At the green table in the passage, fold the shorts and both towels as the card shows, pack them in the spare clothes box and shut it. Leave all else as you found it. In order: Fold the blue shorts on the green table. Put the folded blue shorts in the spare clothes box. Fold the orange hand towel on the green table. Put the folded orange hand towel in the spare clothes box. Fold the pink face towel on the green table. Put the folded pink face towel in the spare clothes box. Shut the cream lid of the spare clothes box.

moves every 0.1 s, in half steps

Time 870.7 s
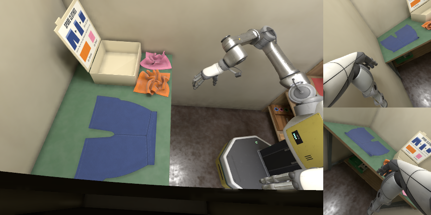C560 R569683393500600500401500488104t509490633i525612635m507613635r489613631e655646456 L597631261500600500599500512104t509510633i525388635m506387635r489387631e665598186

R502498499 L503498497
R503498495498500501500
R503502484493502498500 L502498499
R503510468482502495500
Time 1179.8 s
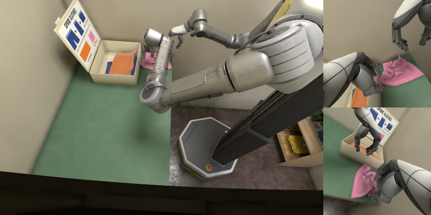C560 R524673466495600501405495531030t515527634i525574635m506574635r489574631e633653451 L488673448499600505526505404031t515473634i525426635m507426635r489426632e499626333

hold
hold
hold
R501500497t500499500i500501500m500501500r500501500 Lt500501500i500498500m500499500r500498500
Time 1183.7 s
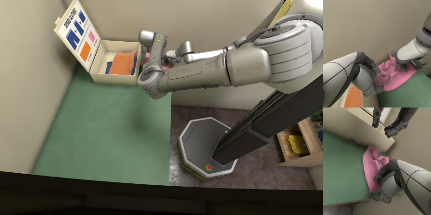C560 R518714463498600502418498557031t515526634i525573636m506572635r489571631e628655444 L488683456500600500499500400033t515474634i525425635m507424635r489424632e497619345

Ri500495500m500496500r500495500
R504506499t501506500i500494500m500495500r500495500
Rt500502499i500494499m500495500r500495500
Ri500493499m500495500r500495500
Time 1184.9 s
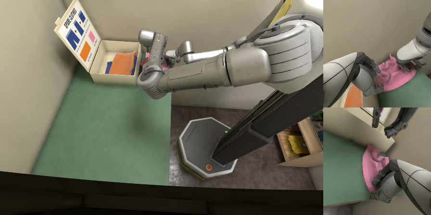C560 R518714463498600502418498557015t515527635i525558636m506559636r489552632e628655444 L488683456500600500499500400033t515474634i525425635m507424635r489424632e497619345

Ri499493498m500494499
Rt501505499i499497499m500499499
Rt502517496i498493497m500497498
Rt503529492i497487495m499494497
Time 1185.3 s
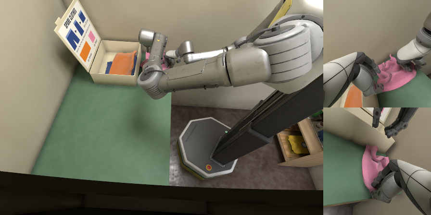C560 R518714463498600502418498556007t515531634i525552635m507555635r489552632e628655444 L488683456500600500499500400033t515474634i525425635m507424635r489424632e497619345

Rt504534487i496483492m499491496
Rt503531488i495484492
R508498498t504532487i494484492m500490495 L502502499
R511492496t503531487i495483491m500489495 L504506499500502500500
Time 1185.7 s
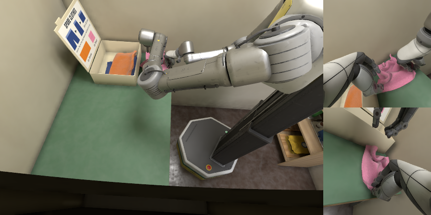C560 R518714462499600501418498556001t516536634i524551635m506555635r489552632e628655444 L488683456500600500499500400033t515474634i525425635m507424635r489424632e497619345

R516488497t504531487i495482491 L503508497
R518486497t504532487m498488495 L503508497500502500500
R519490494t504532487 L505508496
R521494493501502502500t504532486 L503508497500502500500
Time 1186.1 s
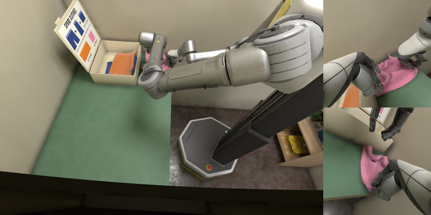C560 R522712462499600501418498557001t516536634i525551635m508554636r489552632e632655444 L489685456500600500497500400033t515474634i525425635m507424635r489424632e497620345

R522496495t504533486m497487494 L503510495500504500500
R524496495t504533486 L503512497
R525498494t504533486 L501512497501502502500
R527498494501500502500t504533486 L503510497
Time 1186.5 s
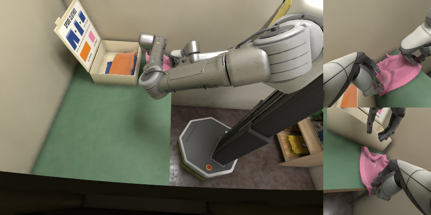C560 R527711461498600502418497557001t516535634i525552635m502553636r489550631e637656442 L489688456500600500495500400033t515474634i525425635m507424635r489424632e498620345

R527498494t504533486r500501500 L503510497500504500500
R529498493t504533486 L503512497
R527498494503500501500t504533486e524498503 L503510497
R527500494t504533486e524498503 L503510497502502499500
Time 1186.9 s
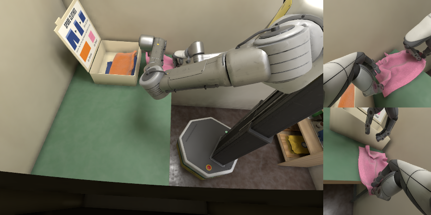C560 R533711460496600503418495557001t516535634i525552635m502553636r489550631e643656442 L489691455500600500494500400033t515474634i525425635m507424635r489424632e499621346

R525500494t504533486 L503508497
R525498494t504533486 L503508497500502500500
R518498497t504533486 L503504497
Rt504533486
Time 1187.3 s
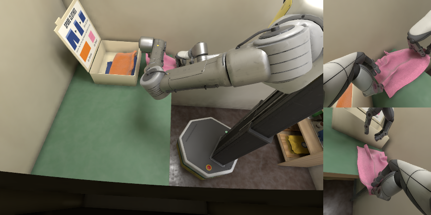C560 R537711459496600503418495557001t516536634i525552635m502553636r489550631e648656441 L490693455500600500492500400033t515474634i525425635m507424635r489424632e499621346

Rt504533486
Rt504533486
Rt504533486
Rt504533486 Le508508504
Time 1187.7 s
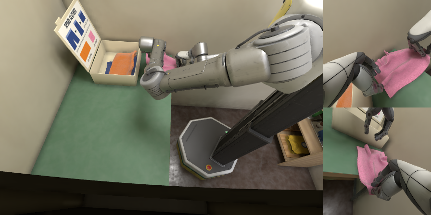C560 R537711459496600503418495557001t516536634i525552635m502553636r489550631e648656441 L489693455500600500492500400033t515474634i525425635m507424635r489424632e499621346

Rt504533486 Le526530504
Rt504533486 Le544546505
Rt504533486 Le554548511
Rt504533486 L502498499501500502500e557546516
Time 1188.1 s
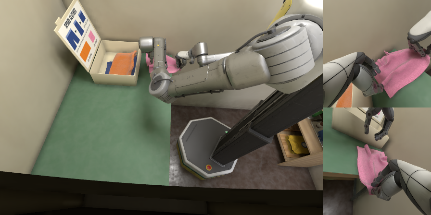C560 R537711459496600503418495557001t516536634i525552635m502553636r489550631e648656441 L490693455501600500492500400033t515474634i525425635m507424635r489424632e507630346

Rt504533486 Le558542519
Rt504533486 Le560538525
Rt504533486 Le552528526
Rt504533486
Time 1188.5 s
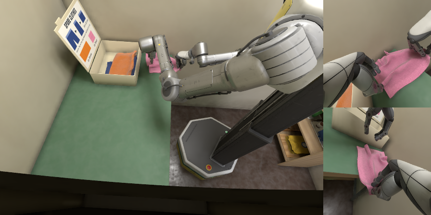C560 R537711459496600503418495557001t516536634i525552635m502553636r489550631e648656441 L490693455501600500492500400033t515474634i525425635m507424635r489424632e519638350

Rt504533486 L499498498
Rt504533486
Rt504533486
Rt504533486
Rt504533486
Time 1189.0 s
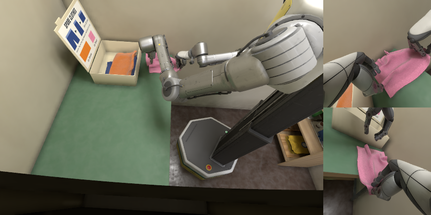C560 R537711459496600503418495557001t516536634i525552635m502553636r489550631e648656441 L489693455500600500492500400033t515474634i525425635m507424635r489424632e520638350

Rt504533486 L503502497500502500500t500498500i500502500m500503500r500503500
Rt504533486 L501508491500508500500t500497500m500501500
Rt504533486 L500514487500512500500t501487497i499507498m500503499e481490493
Rt504533486 L500518487502512499500t500500501i500501500m500501500e475486493
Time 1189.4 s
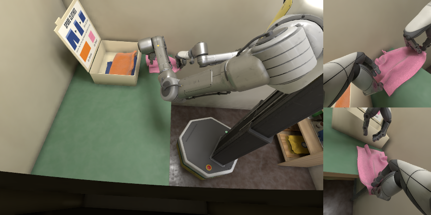C560 R537711459496600503418495557001t516536634i525552635m502553636r489550631e648656441 L490696453500600500486500401023t516467633i524429634m507427635r489427632e518637349

Rt504533486 L501520489502514499500t500497500i500503500m500502500e480486498
Rt504533486 L500522487500514500500t500492498i500506499m500504499e486488502
Rt504533486 L501522489500514500500t500503500i500499500m500500501
Rt504533486 L501524491502516499500t499505501m500499501
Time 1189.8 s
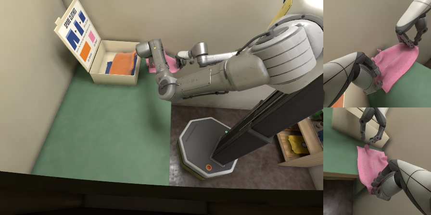C560 R537711459496600503418495557001t516536634i525552635m502553636r489550631e648656441 L489701452500600501475501403019t516466633i524431634m507429635r489427632e515635349

Rt504533486 L502524493502518499500m500498501
Rt504533486 L500524494500516500500
Rt504533486 L501524496500514500500
Rt504533486 L501522497502512499500
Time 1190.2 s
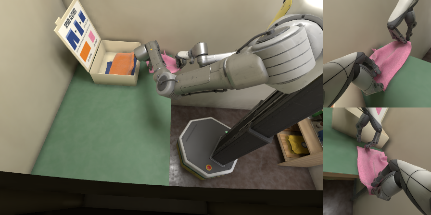C560 R537711459496600503418495557001t516536634i525552635m502553636r489550631e648656441 L489707451500600501464501407028t515471634i525428635m507428635r489427632e514633352

Rt504533486 L502520499502508499500
Rt504533486 L502520499
Rt504533486 L502520499
Rt504533486 L503518501
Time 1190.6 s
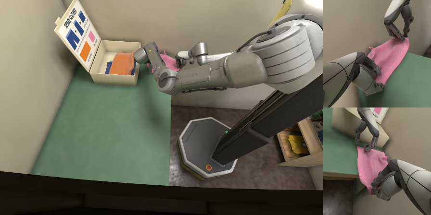C560 R537711459496600503418495557001t516536634i525552635m502553636r489550631e648656441 L489712451501600502461502408028t515471634i525428635m507428635r489427632e515632355

Rt504533486 L503514501
Rt504533486 L502510499
Rt504533486 L499510496m500499500r500499500
Rt504533486 L499508498
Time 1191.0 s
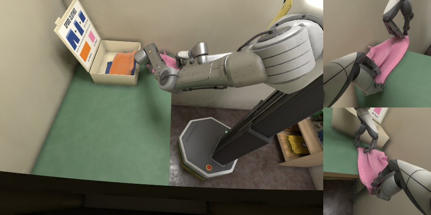C560 R538711459496600503418495557001t516536634i525552635m502553636r489550631e648656441 L489714452501600502461502408027t515471634i525428635m507428635r489427631e516632358

Rt504533486 L501506497i500499501
Rt504533486 L501504496498500501500m500498501
Rt504533486
Rt504533486 Lm500498502
Rt504533486 Li501498500
Rt504533486 Lt501497500i500504500m500501501r500503500
Rt504533486 Lt501495500i500506500m500504501r500505500
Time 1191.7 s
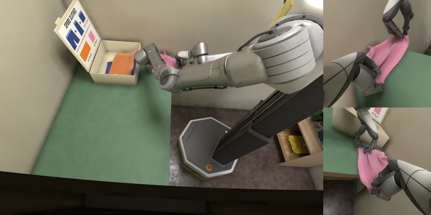C560 R537711459496600503418495557001t516536634i525552635m502553636r489550631e648656441 L489714452501600502461502408027t515471634i525428636m507428635r489427631e516632358

Rt504533486
Rt504533486 L499504496t501496500i500506499m500504500r500505500
Rt504533486 Lt501496500i500506499m500499500r500505500
Rt504533486 L500504494t501496500i500506500r500505500
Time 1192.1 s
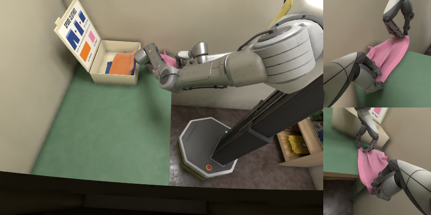C560 R538711459496600503418495557001t516536634i525552635m502553636r489550631e648656441 L489714452501600502461502408016t516466634i525436635m507431635r489433632e516631359

Rt504533486 Lt501496500r500506500
Rt504533486 Lt501496500i500505500r500506500
Rt504533486 Lt501496500i500507499r500506500
Rt504533486 Lt501496500r500506499
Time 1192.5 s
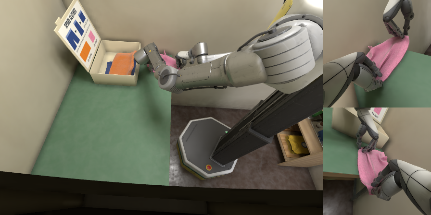C560 R537711459496600503418495557001t516536634i525552635m502553636r489550631e648656441 L489714452501600502461502408011t516462634i525439636m507430634r489438632e516631359

Rt504533486 Lt501496500i500506499r500507499
Rt504533486 Lt501496500i500505500r500506499
Rt504533486 Lt501495500i500504500r500505500
Rt504533486 Lt501495500i499504499r500504500
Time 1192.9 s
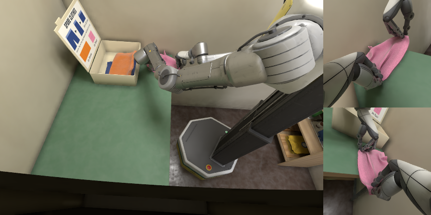C560 R537711459496600503418495557001t516536634i525552635m502553636r489550631e648656441 L489714452501600502461502408004t517458635i526446636m507430634r489446631e516631358

Rt504533486 Lt501495500m499499501
Rt504533486 Lt501494500
Rt504533486 Lt501491498i499503499m500500501r500497500
Rt504533486 Lt502479492i497510496m500504499
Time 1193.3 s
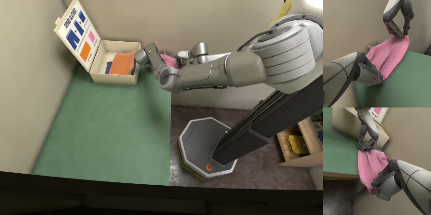C560 R538711459496600503418495557001t516536634i525552635m502553636r489550631e648656441 L489714452501600502461502408001t517456636i525448635m506430634r489448631e516631358

Rt504533486 Lt504468485i495516493m500508498r500498500
Rt504533486 Lt504465482i494519490m499509497
Rt504533486 Lt504467483
R501496497t504533486 L500500494t504469484i493519491
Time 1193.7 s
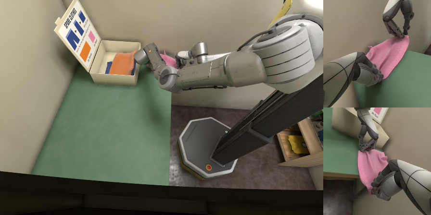C560 R537711459496600503418495557001t516536634i525552635m502553636r489550631e648656441 L489714452501600502461502408000t518451634i527446636m506436633r489446631e516631359

R501490497t504533486 L500492492500498500500t503471485
R499484498t504533486 L500484492t503472485i492521490
R499478498t504533486 L500476492502496499500t503472485
R499476498t504533486 L499470490502496499500t503472485
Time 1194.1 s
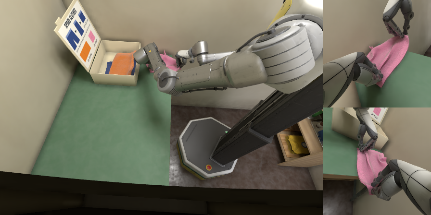C560 R537708459496600503418495557001t516536634i525552635m502553636r489550631e648656441 L489712451501600502463502407000t519449633i527444636m506439632r489446631e515633355

R501474497t504533486 L500468487502496499500t503472485
R502472499501498502500t504533486 L500468487504494499500t503472485
R500472500t504533486 L498466488504494499500t503472485
R499472498503498501500t504533486 L500466487502494499500t503473485i493518491r500499500
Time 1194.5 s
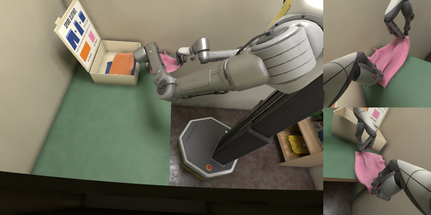C560 R537703459495600503418494556001t516536634i525552635m502553636r489550631e649656442 L488705449501600504467504406000t519449633i528445636m506439632r489446631e514635348

R497472499t504533486 L501466489502492499500t503473485
R499472498501498502500t504533486 L500468487504492499500t503473485
R499472498t504533486 L500468487504494499500t504482490i495515493m500498501
R497472499501498502500t504533486 L498468488502494499500t502491495i497511496m501496502
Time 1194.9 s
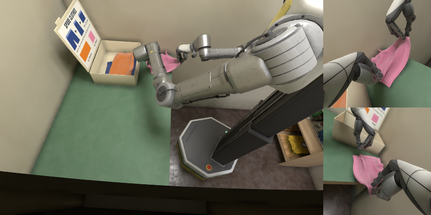C560 R537697459494600504417493555001t516536634i525552635m502553636r489550631e649655444 L488698446501600507472507404000t519447632i527442636m506439632r489445631e513637341

R497474499t504533486 L498470488501494497500t500500498i498506498m501493503
R497474499t504533486 L501472489502494499500t499504499i499503499
R497476499503498501500t504533486e494496514 L501474491502494499500m500496501
R499480498t504533486 L501478491502494499500
